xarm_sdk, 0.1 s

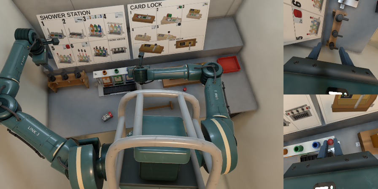R 518 -9 146, 59 1 -81, 0 -100 0, 19. L 551 415 254, 1 -1 -100, -100 -1 -1, 58. Base. Camera 19 39 1089, 34 -5 -94, -14 -99 0
right.set_servo_cartesian([517.8, -8.6, 146.2, -179.7, -36.4, 0.1])
right.set_gripper_position(147)
left.set_servo_cartesian([551.1, 415.4, 254.3, -179.3, -0.5, -89.5])
left.set_gripper_position(448)
base.move(0.0, 0.0, 0.0)

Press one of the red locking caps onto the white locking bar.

right.set_servo_cartesian([517.8, -9.7, 145.8, -179.5, -35.4, 0.0])
right.set_gripper_position(67)
left.set_servo_cartesian([552.1, 415.5, 253.8, -179.4, -0.5, -89.5])
